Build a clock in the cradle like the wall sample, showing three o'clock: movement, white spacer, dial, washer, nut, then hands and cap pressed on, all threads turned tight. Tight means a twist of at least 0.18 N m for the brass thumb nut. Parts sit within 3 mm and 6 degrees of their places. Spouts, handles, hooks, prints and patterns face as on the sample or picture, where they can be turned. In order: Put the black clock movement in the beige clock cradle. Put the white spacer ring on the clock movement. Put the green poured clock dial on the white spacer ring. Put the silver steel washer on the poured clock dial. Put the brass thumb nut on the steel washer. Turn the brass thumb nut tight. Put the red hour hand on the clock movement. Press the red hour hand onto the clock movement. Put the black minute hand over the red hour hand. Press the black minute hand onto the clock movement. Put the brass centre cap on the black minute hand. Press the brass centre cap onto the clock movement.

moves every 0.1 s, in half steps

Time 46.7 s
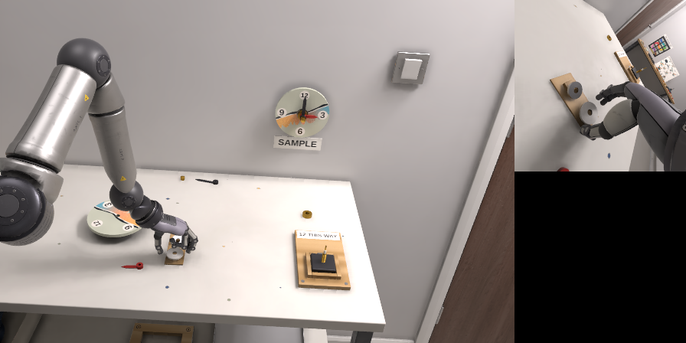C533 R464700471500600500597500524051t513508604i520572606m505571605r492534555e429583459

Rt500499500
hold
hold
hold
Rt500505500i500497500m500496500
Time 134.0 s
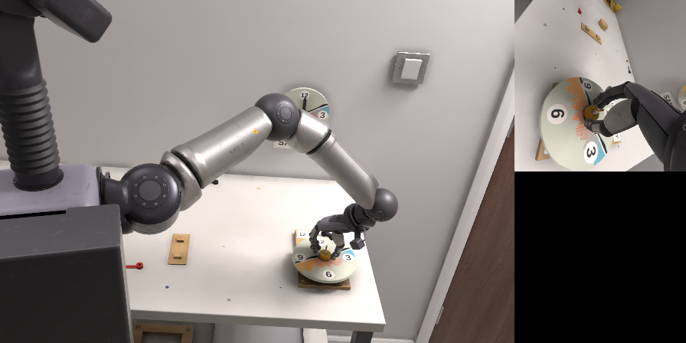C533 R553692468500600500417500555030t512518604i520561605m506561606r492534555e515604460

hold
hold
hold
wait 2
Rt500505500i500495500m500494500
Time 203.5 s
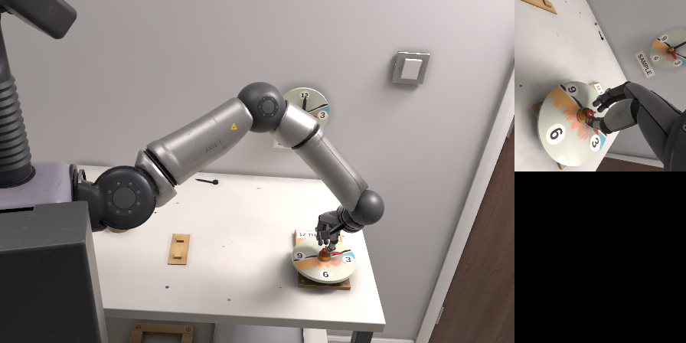C533 R552687467500600500464500593014t513526604i518553606m503551606r491534555e508595451

Ri499490500m500491500
hold
hold
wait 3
R497506500
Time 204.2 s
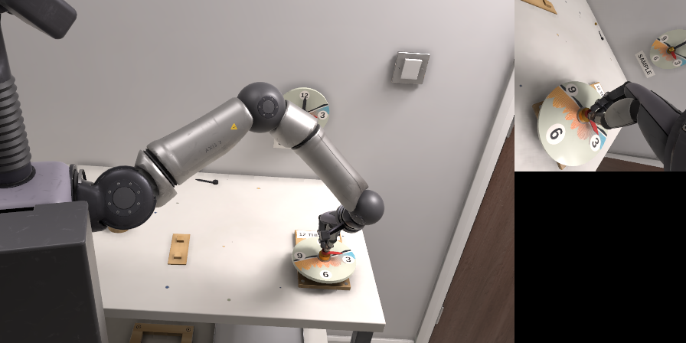C533 R552687467500600500464500593001t514532604i517545605m503546605r491534555e508595451

R497512500
R497520500
R499522499
R499528499i501502500m500501500
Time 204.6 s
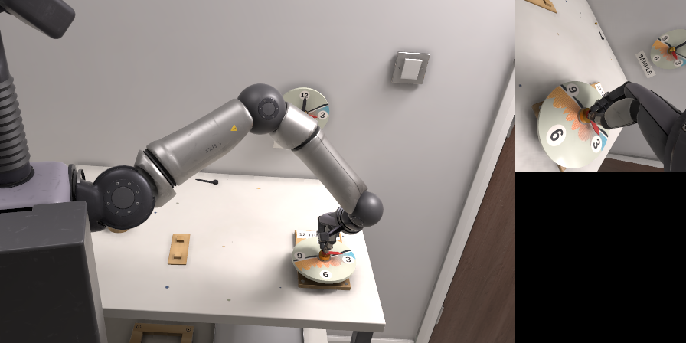C533 R552688468500600500464500593000t514531604i517544605m503544605r491534555e508596451

R500532497i502504500m500503501
R500532497t499502501i502505501m500505502
Ri502507503m499507504
Rm499508504
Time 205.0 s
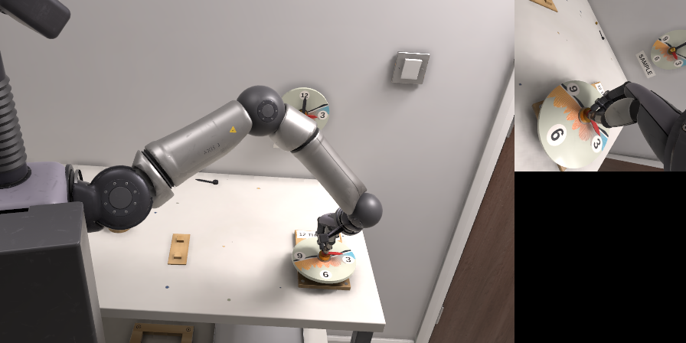C533 R552688468501600501464500593000t514532605i518544604m504545604r491534555e509597451

Rt497501500i501505503m498508505
Rt497500499i500507503m498509505
Rt497499498i500509503m499510505
Ri500508502m499508504
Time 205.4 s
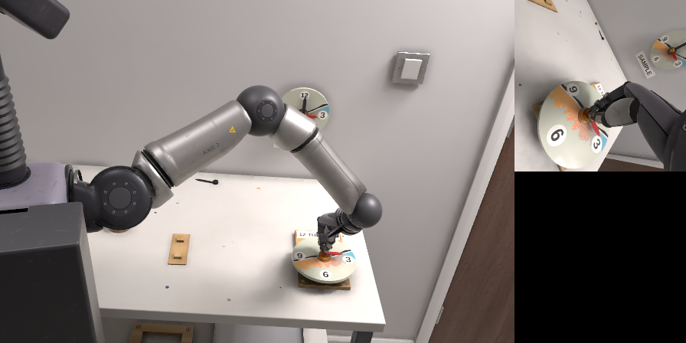C533 R552688468501600501464499593000t513532605i517543605m503545605r491534555e509597451

R501526499t500501500i500503500m500502501
R501518499t502500501i500501500m500501500
R503506497t502499501i500503500m500503500
R501496496t501497501i500505501m500505501
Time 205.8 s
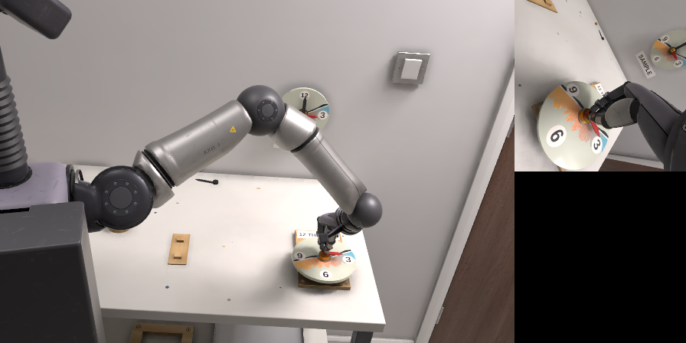C533 R552688468501600501464500593001t512531605i517543604m503545604r491534555e509596451

R500488497t501496501i500506501m499506501
R499482499t501486500i501515501m500515501
R497482500t500489499i502516500m501514500
Rt500494499i502509500m502507500
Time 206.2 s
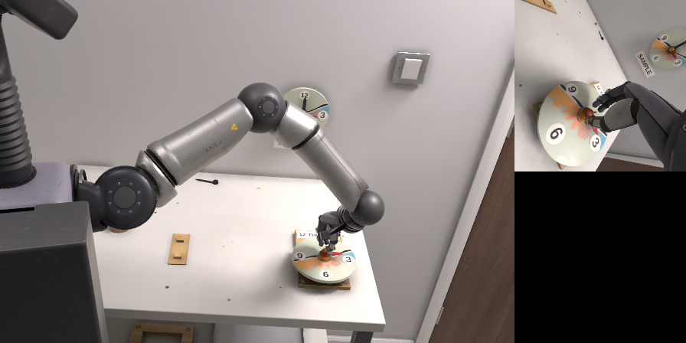C533 R552687467500600500464500593024t513521605i518557605m503558605r491534555e507595452

Ri501502500m502500500
Ri501498500
Rt500501500
hold
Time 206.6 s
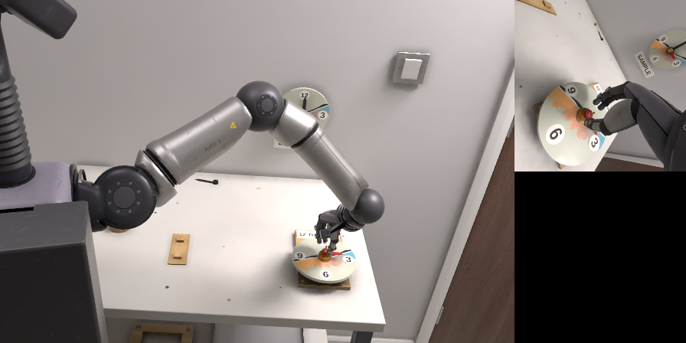C533 R552686467500600500464500593025t513520605i520558605m505558605r491534555e507595452

hold
Re507498487
Re510492479
Re512490472
R497496500
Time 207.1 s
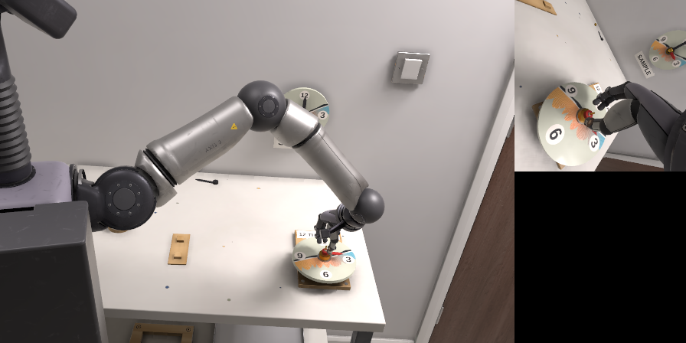C533 R552686467500600500464500593025t513520605i520558605m505558605r491534555e508593450

R497482500
R497466506500502500500
R488450528500508500500
R476446559500516500500
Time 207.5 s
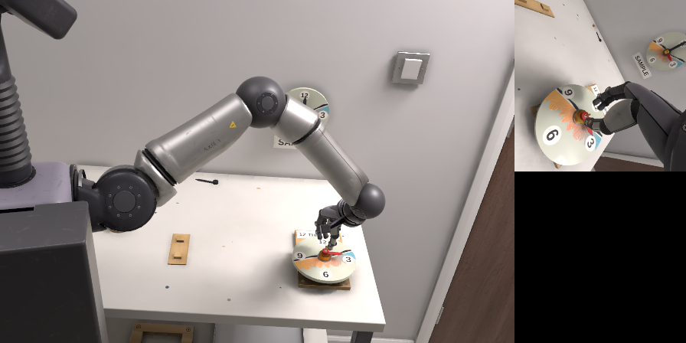C533 R552682468500600500465500594025t513520605i520558605m505558605r491534555e507590449

R463458591500526500500
R453476615500534500500
R443492628500538500500
R437498630500540500500
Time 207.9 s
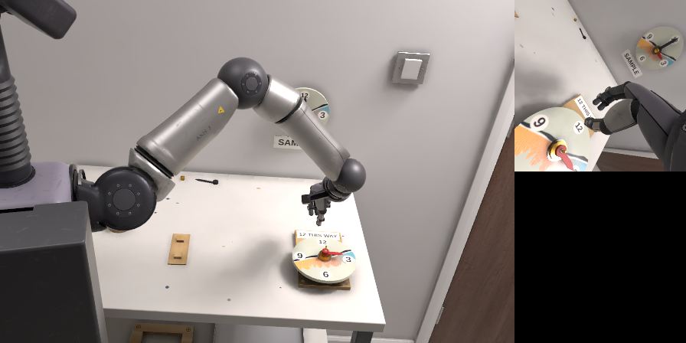C533 R546677484500600500480501598025t513520605i520558605m505558605r491534555e498585455

R430502629500542500500
R426502627500542500500e438484543
R422506623501542499500
R417508619501542499500
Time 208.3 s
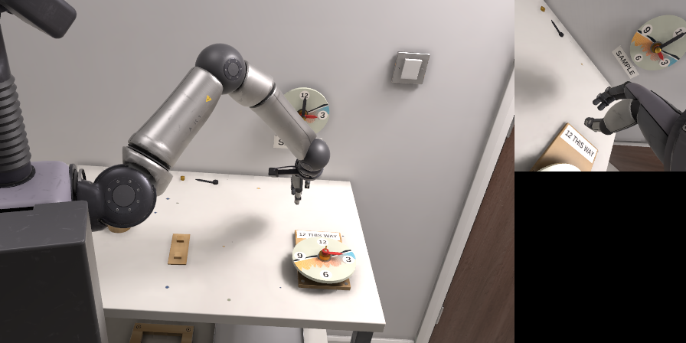C533 R535678505500600499503501600025t513520605i520558605m505558605r491534555e488582462

R412510616501542499500
R406512610501542501500
R401514607501542501500
R398516604500542500500
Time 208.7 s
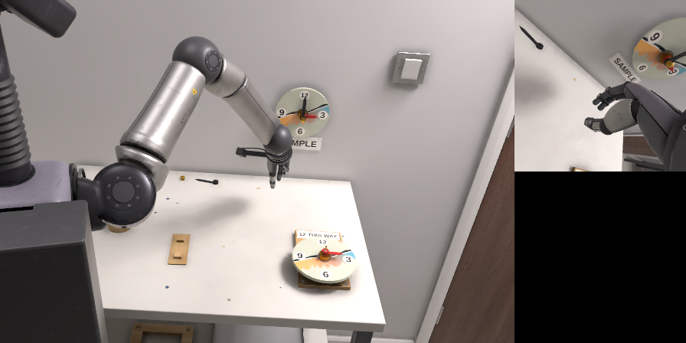C533 R521680523500600500526500596025t513520605i520558605m505558605r491534555e476582469

R394520600500542500500
R391522594501542499500e463520525
R387526590501540499500e484524518
R387528584500540500500
